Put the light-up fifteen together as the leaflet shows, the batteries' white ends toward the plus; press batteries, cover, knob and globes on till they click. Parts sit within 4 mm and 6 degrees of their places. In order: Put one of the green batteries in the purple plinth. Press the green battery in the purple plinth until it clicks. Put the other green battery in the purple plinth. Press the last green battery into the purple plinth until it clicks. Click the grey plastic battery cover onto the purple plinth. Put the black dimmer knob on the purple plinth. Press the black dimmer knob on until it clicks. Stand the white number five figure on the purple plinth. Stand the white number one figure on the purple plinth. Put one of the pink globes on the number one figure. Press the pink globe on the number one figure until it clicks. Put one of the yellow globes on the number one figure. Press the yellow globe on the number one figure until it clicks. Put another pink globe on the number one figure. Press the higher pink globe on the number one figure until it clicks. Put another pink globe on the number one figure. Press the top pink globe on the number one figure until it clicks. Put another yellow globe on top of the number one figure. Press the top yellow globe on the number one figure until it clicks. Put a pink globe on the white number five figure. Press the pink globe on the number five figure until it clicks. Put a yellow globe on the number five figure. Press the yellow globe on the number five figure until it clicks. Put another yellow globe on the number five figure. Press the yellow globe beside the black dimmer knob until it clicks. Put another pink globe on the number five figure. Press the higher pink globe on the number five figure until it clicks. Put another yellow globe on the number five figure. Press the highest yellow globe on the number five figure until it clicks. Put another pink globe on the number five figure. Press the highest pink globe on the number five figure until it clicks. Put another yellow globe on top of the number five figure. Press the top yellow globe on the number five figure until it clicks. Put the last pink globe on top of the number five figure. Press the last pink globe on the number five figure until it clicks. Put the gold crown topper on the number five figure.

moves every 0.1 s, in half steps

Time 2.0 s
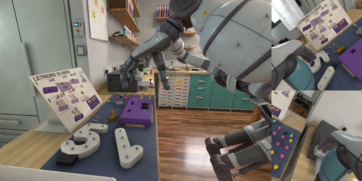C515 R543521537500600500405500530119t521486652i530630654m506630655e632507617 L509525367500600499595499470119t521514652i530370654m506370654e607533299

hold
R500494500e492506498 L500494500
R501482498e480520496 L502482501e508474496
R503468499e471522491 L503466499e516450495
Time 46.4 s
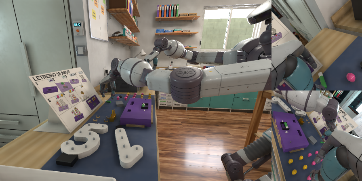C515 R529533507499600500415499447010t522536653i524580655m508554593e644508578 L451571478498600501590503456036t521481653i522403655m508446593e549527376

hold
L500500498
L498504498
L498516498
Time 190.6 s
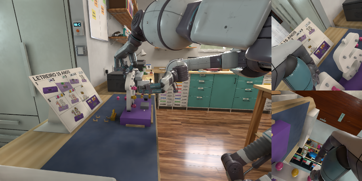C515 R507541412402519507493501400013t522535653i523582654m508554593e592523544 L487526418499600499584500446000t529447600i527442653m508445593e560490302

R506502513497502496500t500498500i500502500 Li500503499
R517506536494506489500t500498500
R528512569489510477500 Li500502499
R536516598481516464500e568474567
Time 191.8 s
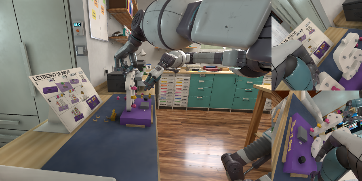C515 R520555475458590509444482419016t521532653i523584654m508554593e634507574 L487526418499600500584501446000t530446600i526441653m508445593e560491302

R483526636470526446500e538492515
R481528636470524446500e523502509 Li500501500
R474534631473522449500e500510500
R460536619477520455500e477514491
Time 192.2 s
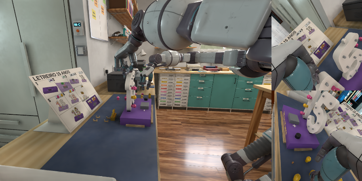C515 R519560499492599494427490432016t521532653i523584654m508554593e639507577 L487526418499600499584500446000t530446600i526440654m508445593e560491302

R462546588485516468500e466516487
R478560546494508483500e479518491
R492558515499504494500
R500546502 Li499500500
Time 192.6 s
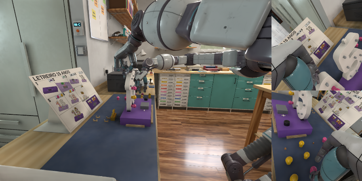C515 R514573515511598483420498440016t521532653i523584654m508554593e634511575 L487526418499600499584500446000t530446600i526441654m508445593e560491302

R500526500 Li500499500
R500512500
R500504500500500500500
hold
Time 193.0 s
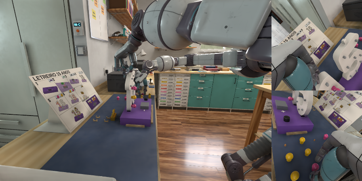C515 R514576515511598483420498440016t521532653i523584654m508554593e634513574 L487526418499600499584500446000t530446600i526440654m508445593e560490302

hold
Rt500504500i500498500
Rt500506500i500497500
Ri500497500
Rt500505500i500496500
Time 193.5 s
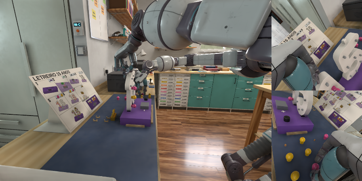C515 R514576515511598483420498440010t522537653i523581655m508554593e634513574 L487526418499600499584500446000t530446600i526440654m508445593e560490302

Rt500504500 Li500499501
Rt500504500i500496500
Rt500504500i501496500
Rt500502499i500498499m500500499 Li500501500
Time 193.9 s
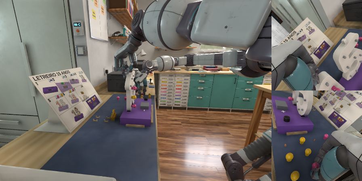C515 R514576515511598483420498440006t522540654i523579655m508554593e634513574 L487526418499600499584500446000t530445600i526440654m508445593e560490302

Rt500506498i501494498m500500497
Rt501511496i501490497m500499496
R500492500m500500496
R500480500m500500496
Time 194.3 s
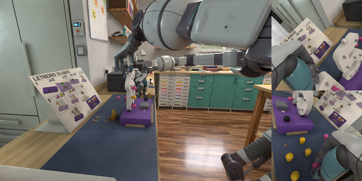C515 R514576515511598483420498440003t522543652i523578654m509554589e634513574 L487526418499600499584500446000t530445600i526440654m508445593e560490302

R504462487503498504500i502489497m500500496
R511448466505496507500m500500496
R519442433510492517500m500500496e513472506
R528450399516488526500e513472506
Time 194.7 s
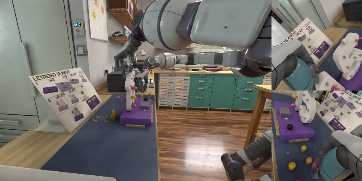C515 R516566508505599488422496438003t522543652i524578655m509554584e636509575 L487526419499600499584500446000t530445600i526440654m508445593e560490302

R531458376521484535500m500500496e500480500
R526462371524480543500e492486497
R522464370527478549500t501508498m500500497e479488493
R518464370529476550500m500501498e459494482
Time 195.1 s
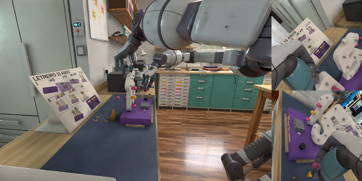C515 R520557481475597505434487426003t522543652i524578655m509554581e634505575 L487526418499600499584500446000t530445600i526440654m508445593e560491302

R514464371530476552500e446502475
R506464372530476552500e433508469
R502472372529478550500e417518457
R494466374527478549500e410518448
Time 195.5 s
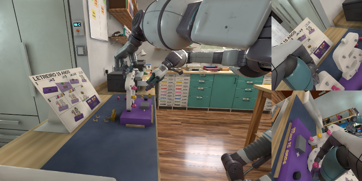C515 R520549454440578518453484413004t522542652i524578655m509555579e619506567 L487526418499600499584500446000t530445600i526440654m508445593e560490302

R492468374527478549500e404524435
R489470376527478549500e405526429
R483470377527478549500e406520422
R479472380529478546500e409516416
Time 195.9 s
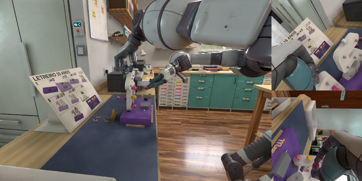C515 R517541427415548519473490404004t522542652i524578655m509555579e599510552 L487526418499600499584500446000t530445600i526440654m508445593e560490302

R465476392526480543500e422514420
R445480413521484537500e437506428
R442488444514488526500
R453496478506494513500
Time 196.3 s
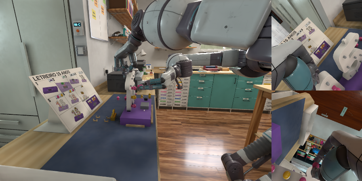C515 R506535408403522514486500401004t522542652i524578655m509555579e585512537 L487526418499600499584500446000t530445600i526440654m508445593e560490302

R472502500
R489502506
hold
hold
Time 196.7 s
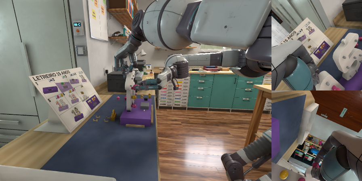C515 R503535408403520513487500401004t522542652i524578655m509555579e585513536 L487526419499600499584500446000t530445600i526440654m508445593e560490302

hold
R495500505500492500500
R493500509500486500500
R496500513500484500500
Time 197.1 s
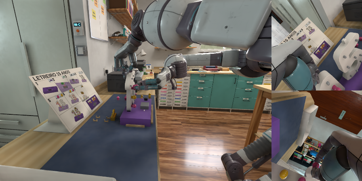C515 R502535408402520508491500400004t522542652i524578655m509555579e586512539 L487526418499600500584500446000t530445600i526440654m508445593e560490302

R496500513500484502500
R495500509500482502500
R493500509500484500500
R487500508500490500500
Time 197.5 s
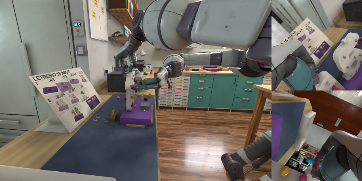C515 R501535410402519497503500400004t522542652i524578655m509555579e591511544 L487526418499600499584500446000t530445600i526440654m508445593e560490302

R482500505
R488500502
hold
hold
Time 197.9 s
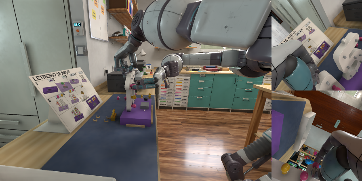C515 R499535410402519495505501400004t522542652i524578655m509555579e591511544 L487526418499600499584500446000t530445600i526440654m508445593e560490302

R500500500
Rt502506499i501492498
Rt500502499i500497499
Rt500499500i500501500
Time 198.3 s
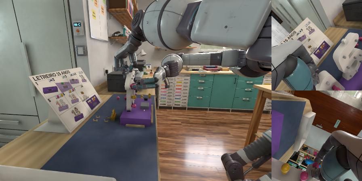C515 R499535410402519495505501400005t522542653i524578655m509555579e591511544 L487526418499600499584500446000t530445600i526440654m508445593e560490302

hold
Ri500501500
Rt500499500i500501500
Rt500497500i500502500
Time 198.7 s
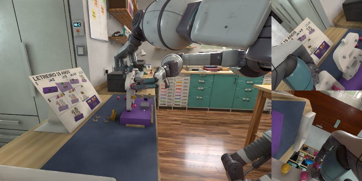C515 R499535410402519495505501400007t522541653i524580655m509555579e591511544 L487526418499600499584500446000t530445600i526440654m508445593e560490302

Ri500502500
Rt500497500m500500501
Rt500497500m500499507
R502500500t500497500m500500507
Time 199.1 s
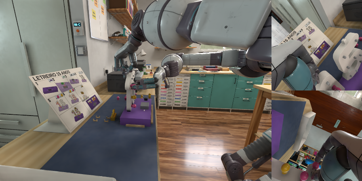C515 R499535410402519495505501400011t522537653i524582655m509555581e591511544 L487526418499600499584500446000t530445600i526440654m508445593e560490302

R514500498i499500500m500500507
R527500494m500500506
R534500483t500499500m500498505e495494495
R533502473m500499504e488496488
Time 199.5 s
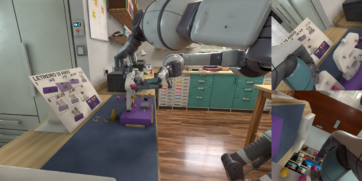C515 R503535409402519495505500400013t521535653i523582655m509554590e591511544 L487526419499600499584500446000t530445600i526440654m508445593e560490302

R514502468t500499501m500500503e481500478
R490502471e478502475
R477500483e486500484
R479498497e493496491
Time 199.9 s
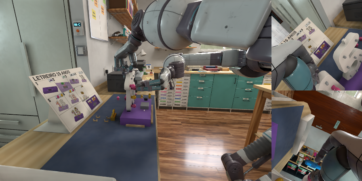C515 R503535403402519495505501400014t521534654i523582655m509554593e587511540 L487526418499600499584500446000t530445600i526438654m508445593e560490302

R480498503e498498498
R477500505e497498496
R472500504e497496496
R474504502t500499500e498498498 Li501507498
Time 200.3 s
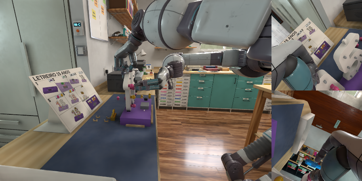C515 R502534403402519496504501400012t521535653i523582655m509554593e587510539 L487525418499600499584501446000t530445600i524432656m508445593e560490302

R476504501e497498496 Li501508498
R480504503 Li501510497
R494504501t500498500 Li502512497
R510504499 Li502513496
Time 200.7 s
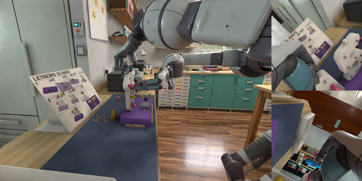C515 R502534403402519497504501400012t522536653i523582655m509554593e587510539 L487525418499600499584501446000t530445600i525435655m508445593e560490302

R520504497t500497501 Li502514495
R528502496 Li502512496
R522500497 Li502510496
Rt500501500
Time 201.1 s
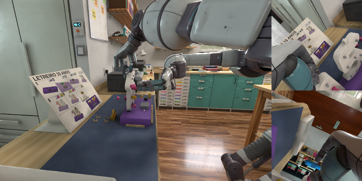C515 R506535403402519496505501400015t521533653i523582655m509554593e587511540 L487526418499600499584500446000t530446600i526443653m508445593e560490302

Li501506497
Li501506498
R503502504500500498500t500499500i500501500 Li501506498
R513506522497504490500 Li501506498
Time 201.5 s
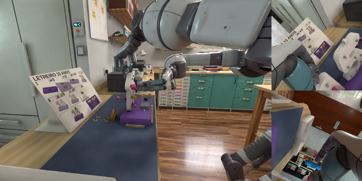C515 R506535403402520495505500400014t521534653i523582655m509554593e588511541 L487526418499600499584500446000t530446600i527444653m508445593e560490302

R525512549491510479500 Li500504499
R534522582483520462500 Li500504498
R537530608474528447500e568480569 Li500503499
R531532617471532439500e575468570
